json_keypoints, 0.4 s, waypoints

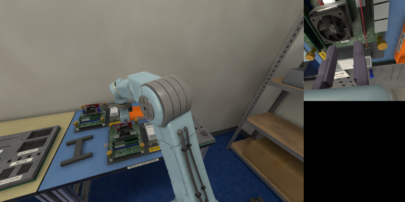R 521 173 109, 0 0 -100, 100 0 0, 26. Camera 26 161 528, 82 -23 -53, -28 -96 0
{"arm": {"points": [521.5, 172.5, 228.6, 498.3, 172.8, 108.6, 544.4, 172.7, 108.6]}}

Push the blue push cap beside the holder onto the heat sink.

{"arm": {"points": [542.6, 19.0, 219.5, 518.9, 19.3, 99.6, 565.3, 19.2, 99.4]}}
